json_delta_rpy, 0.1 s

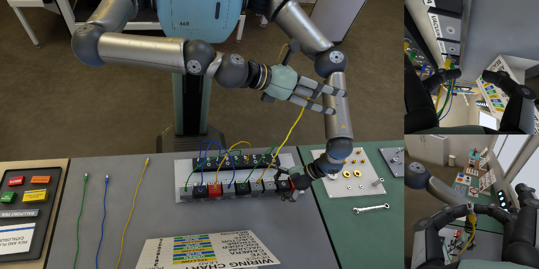R 558 253 620, 0 97 -25, 94 9 33, 6, tips 0 -14 128, 23 78 145, 0 9 130, -23 77 145. L 635 285 133, 3 -55 -83, 99 11 -4, 32, tips 0 26 129, 23 -101 131, 0 -24 131, -23 -103 129. Base. Camera 972 -95 1049, -56 10 -83, 9 99 5

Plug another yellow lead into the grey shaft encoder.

{"right": {"position": {"x": -0.2, "y": 2.5, "z": 0.0}, "grip": 0.00}}
